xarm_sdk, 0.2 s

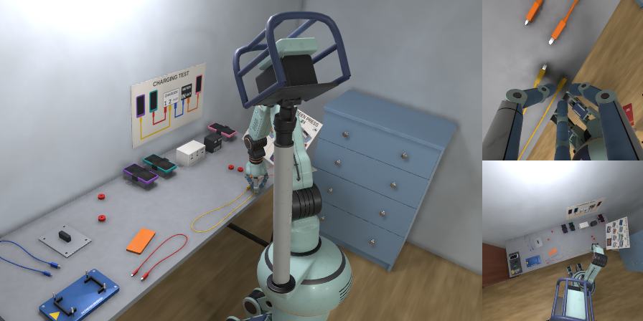R 272 -274 38, -7 -17 -98, -100 2 7, 24, tips 0 -20 146, 17 10 147, -17 10 147. Base. Camera -420 1078 1072, 43 -74 -51, -82 -56 11
arm.set_servo_cartesian([272.1, -274.0, 37.8, 176.0, -9.9, -90.2])
arm.set_gripper_position(141)
arm.move_thumb(0.0, -20.3, 146.4)
arm.move_index(17.0, 9.7, 146.6)
arm.move_middle(-16.9, 9.6, 146.6)
base.move(0.0, 0.0, 0.0)

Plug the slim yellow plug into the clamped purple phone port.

arm.set_servo_cartesian([271.0, -277.8, 26.8, 176.0, -9.9, -90.2])
arm.set_gripper_position(142)
arm.move_thumb(0.0, -20.9, 146.3)
arm.move_index(17.3, 9.8, 146.7)
arm.move_middle(-17.2, 9.7, 146.8)
base.move(0.0, -0.2, 0.0)
